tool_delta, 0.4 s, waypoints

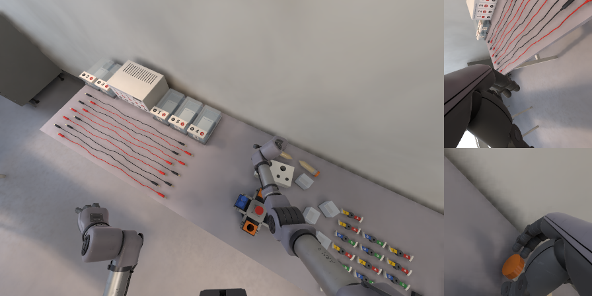R 292 893 340, 20 97 -11, 49 0 87, 46, tips 15 16 125, 23 78 125, 5 77 126, -11 40 66, -27 38 59. L -449 655 -41, -68 63 -36, 24 -27 -93, 96, tips 15 12 123, 26 -105 124, 5 -106 125, -16 -106 122, -40 -102 103. Base. Camera 916, 0 93 36, 100 0 0

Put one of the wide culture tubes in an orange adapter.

R500500502500500500482t500509500i500491500m500490500r500500500l500500500 L500500500 B500500500
